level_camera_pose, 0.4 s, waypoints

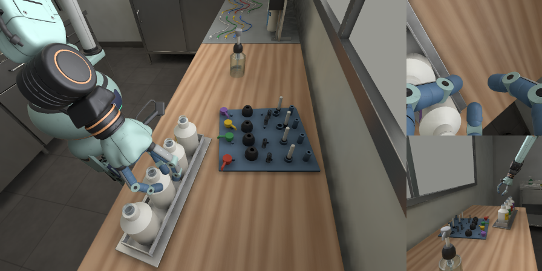R -117 358 219, 41 90 -13, 25 -25 -94, 31, tips 0 -23 146, 22 13 146, -19 11 146. Base. Camera 556, -7 73 68, 100 10 0
R471590305541590487525475406031t500500500i500500500m500500500 B500500500

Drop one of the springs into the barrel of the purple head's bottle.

R492596317531594488524479405015t500505498i493496498m507496498
